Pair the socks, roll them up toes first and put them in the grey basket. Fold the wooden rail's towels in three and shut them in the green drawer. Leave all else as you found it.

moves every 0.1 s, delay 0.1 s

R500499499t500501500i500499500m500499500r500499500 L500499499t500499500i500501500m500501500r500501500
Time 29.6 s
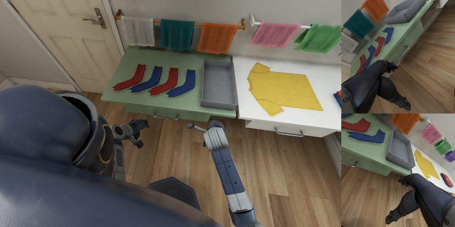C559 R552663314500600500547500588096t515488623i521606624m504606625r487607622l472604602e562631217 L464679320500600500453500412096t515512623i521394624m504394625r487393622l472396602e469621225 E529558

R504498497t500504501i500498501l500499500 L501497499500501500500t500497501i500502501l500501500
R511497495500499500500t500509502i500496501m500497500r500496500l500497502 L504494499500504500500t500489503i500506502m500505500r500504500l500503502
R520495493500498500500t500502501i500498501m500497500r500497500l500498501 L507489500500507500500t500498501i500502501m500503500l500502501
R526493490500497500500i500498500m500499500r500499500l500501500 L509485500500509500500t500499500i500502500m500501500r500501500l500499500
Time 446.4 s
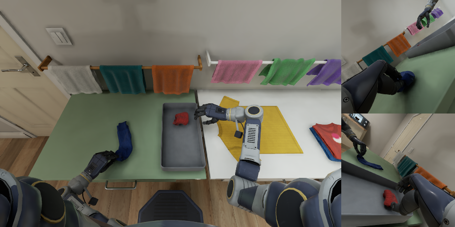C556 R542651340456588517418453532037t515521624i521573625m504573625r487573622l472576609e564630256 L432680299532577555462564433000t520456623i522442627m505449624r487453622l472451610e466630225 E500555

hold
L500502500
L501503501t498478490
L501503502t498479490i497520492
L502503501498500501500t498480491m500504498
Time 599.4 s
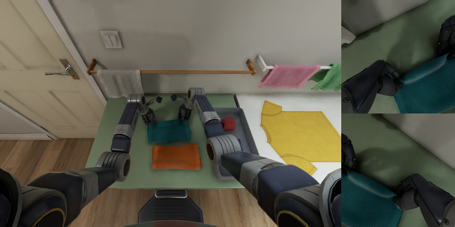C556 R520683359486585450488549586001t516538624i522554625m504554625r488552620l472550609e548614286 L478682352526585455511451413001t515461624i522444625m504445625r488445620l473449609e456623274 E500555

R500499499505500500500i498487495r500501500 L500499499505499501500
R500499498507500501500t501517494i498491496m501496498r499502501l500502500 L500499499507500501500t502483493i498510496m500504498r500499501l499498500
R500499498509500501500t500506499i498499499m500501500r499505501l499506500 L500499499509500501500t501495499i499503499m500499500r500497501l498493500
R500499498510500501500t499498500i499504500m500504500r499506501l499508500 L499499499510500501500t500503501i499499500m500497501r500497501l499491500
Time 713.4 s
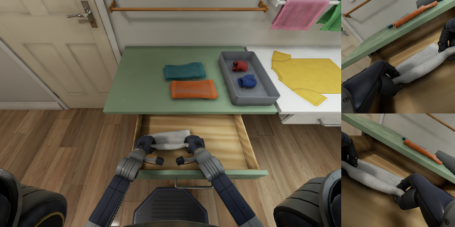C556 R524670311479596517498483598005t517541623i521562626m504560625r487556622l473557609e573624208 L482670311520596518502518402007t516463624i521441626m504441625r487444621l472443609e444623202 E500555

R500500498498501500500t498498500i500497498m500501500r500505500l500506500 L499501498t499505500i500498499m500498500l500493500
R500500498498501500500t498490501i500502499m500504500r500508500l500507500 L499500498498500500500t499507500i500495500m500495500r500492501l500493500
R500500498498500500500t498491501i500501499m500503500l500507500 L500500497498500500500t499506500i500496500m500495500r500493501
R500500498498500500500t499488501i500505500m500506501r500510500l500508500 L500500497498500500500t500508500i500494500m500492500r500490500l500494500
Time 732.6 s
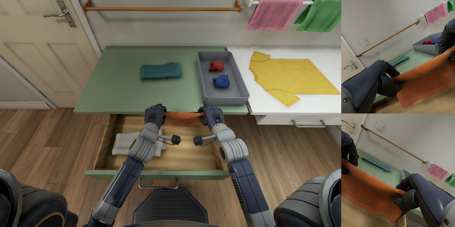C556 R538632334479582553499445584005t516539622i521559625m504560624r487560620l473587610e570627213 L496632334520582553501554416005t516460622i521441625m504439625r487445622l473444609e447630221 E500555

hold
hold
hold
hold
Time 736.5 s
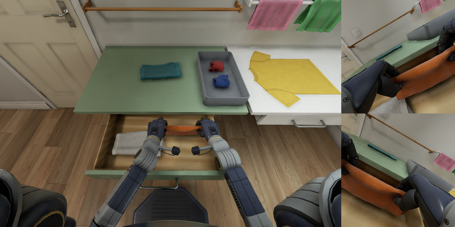C556 R538654328479588543500456590005t516539622i521558625m504560624r487560620l473588610e571624207 L496654328521587544500545411005t516460622i521441625m504440624r487445622l473444609e446628214 E500555

R499506490496500500500 L500507490496500500500
R500506490496500500500 L500506490496500500500
R500506490496500499500 L500506490496500500500
R500506490497500500500 L500506490497500500500
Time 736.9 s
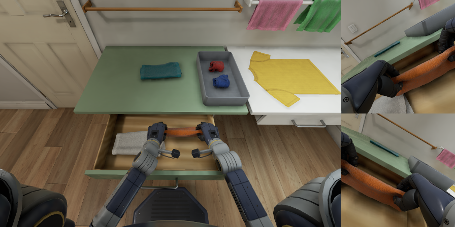C556 R539657324479590539500460592005t516539622i521558625m504559624r487560620l473588610e572623206 L496657324521590539501540408005t516460622i521441625m504440624r487445622l473444609e446628213 E500555

R500505490497500500500 L500505490497500500500
R499505489496500500500 L500505490496500500500
R500505490496500500500 L500506490496500500500
R500506490496500500500t501515494 L499506490496500500500
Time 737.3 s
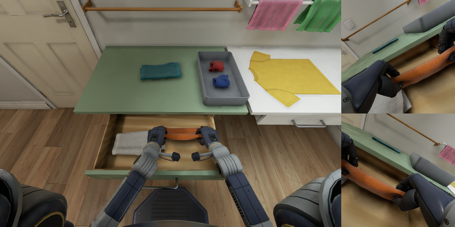C556 R539660319479592533500466594005t516539622i521558625m504559624r487560620l473588610e573621203 L496660319520592534501534406005t516460622i521441625m504440624r487445622l473444609e445627210 E500555

R500507491496500500500 L500506491496500500500
R500507491496500500500 L500507491496500500500t502483493e495499499
R500508491495500500500 L500508491495500500500
R499508492495500500500 L500509492495500500500
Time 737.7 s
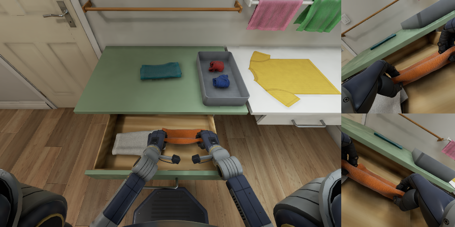C556 R539663316479594528500471596005t516539622i521558625m504559624r487560620l473588610e573621202 L497663315521594529501529404005t516461622i521441625m504440624r487445622l473444609e444626209 E500555

R499509493496500500500 L499509493496500500500r500501500
R500509493496499500500 L499509493496500500500
R500509494496499500500 L500509494496500500500i500513496
R500508495497500500500 L500509496497500500500
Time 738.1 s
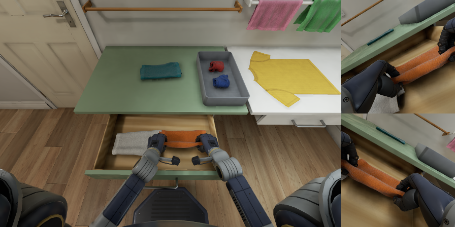C556 R539668312479596521499479598005t516538622i521558625m504559624r487560620l473588610e574620202 L496667312521595522501522403005t516461623i521442625m504440624r487445622l473444609e443626209 E500555

R500507497498500500500 L500508497497500500500t502482493
R500505498498500500500 L500507497i499513495
R500502499 L500506497498500500500m500505499r501504498
hold
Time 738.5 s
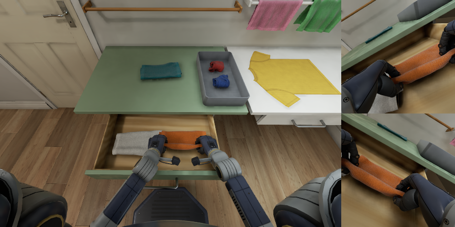C556 R539670311479596518499481598005t516538622i521558625m504559624r487560620l473588610e574620202 L497669312520596520501521402005t516462623i522443625m504440624r487444622l473444609e443626210 E500555

Lt502481492
Lr500503499l500501500
Lr500502499
hold
R500501500
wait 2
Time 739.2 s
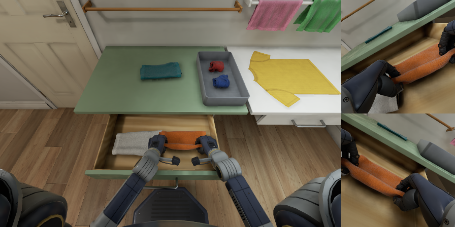C556 R539670311479596518499481598005t516538622i521558625m504559624r487560620l473588610e574620202 L497669312520596520500520402005t516462623i522443625m504441624r487445621l473445609e443626210 E500555

hold
R500500500499500500500t503525488i499483493m501495498r500499500 L499504497497500499500t502479492i498514495
L499503497495500499500t501482493i499512496r500502500
R500500499498500499500t502523490i498485494 L499503498494500500500t501486495i499510496m500503499r500501500
R499499498t501521490l500501500 L499502498493500500500t501488496i500509497
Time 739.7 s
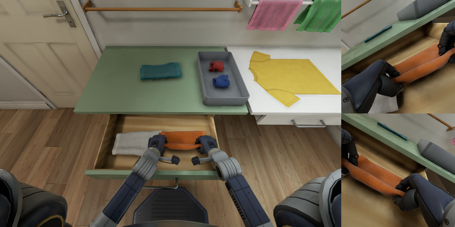C556 R539670311479596518499482598004t517539622i523557625m505559624r487560620l473588610e574621202 L496669312521596518500518402005t516462623i521442626m504440624r487445621l473445609e443627210 E500555

R499499498498500500500t501515494i498490496m499497499l499495501 L499502497491499500500t500492498i499506498m500502500r500499500l499498500
R500500497497500500500t500501499i500499499m499502501r500503501l501487501 L499502497491499500500t500500499i500500499m500499500r500495500l499494500
R500500497t499492501i500506500m500505501r500505501l502482499 L499501498491500499500t499507501i500495500m500496501r500492500l500494500
R500500498498500500500t499490502i500507500m500506501r500505501l500487499 L499501497491500499500m500498501r500494500l500493500
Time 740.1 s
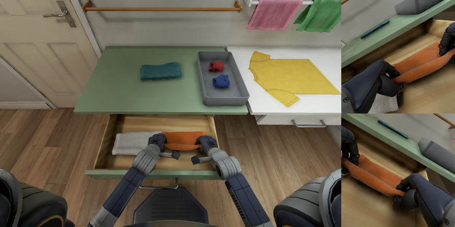C556 R539670310480597514499485599005t516538623i521558625m504559624r487560621l472581611e574621203 L496668311521598507501507400007t515463624i521442626m504440625r487443621l472443609e444628214 E500555

R500500498498500500500t499487502i499509500m500508501r500507501l499497499e503500502 L500501497494500500500t500510501i500492500m500493501r500490501l500492500
R499499498498500500500t500492501m500508501r500508501l499501499e504500501 L500502497496500500500i500496500m500495501l500494500
R499500496t500494500i500505500m500509501r500509500l500503499 L500502496t500508499i500494499m500491500r500488501l500492500
R499500496499500500500i500503501m500508501r500508500l500503500 L499502496t500502500i500498500m500494501r500492501l500496500
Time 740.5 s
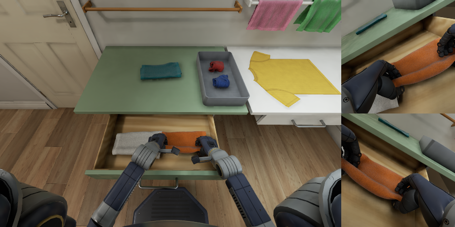C556 R539670309480597511499488599028t515525625i521568625m504569625r488569622l472571609e575621203 L496668309521598498501498400025t515474625i521434626m504434625r488434621l473432609e445629217 E500555

R500500497t500496500i500504500m500508500r500508500l500504500 L499502496500500500500t500504500i500494500m500489500r500488500l500493500
R500500497499500500500t500496500i500504500m500507500r500507500l500504500 L500502496501500500500r500489500
R500500497498500500500t500495500i500505500m500507500r500507500l500505500 L500502496t500505500i500494500m499489500r500487500l500494500
R500500497t500496500i500504500m500506500l500504500 L500502497i500497500r500491500l500497500
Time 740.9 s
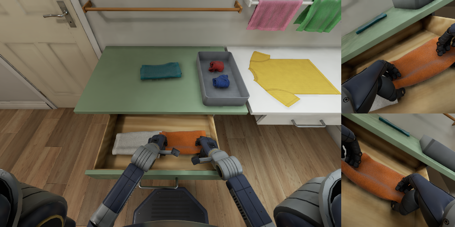C556 R539670308480597510499490599039t515521624i521573625m504578625r488579622l472575609e575620203 L496668308521598499501499400037t515478625i521428625m504425624r488424621l473425609e444628215 E500555

R499500497499500500500t500495500i500504500m500506500r500505499l500504500 L499501497t500505500i500495500m499491501r500490500l500495500
R499498497i500503500l500503500 L499499497t500504500
R500490497499500500500m500502500r500501500 L499492497i500497500r500495501
R500482498498500500500t500498500i500502500r500498501l500502500 L500484498t500503500i500498500l500498500
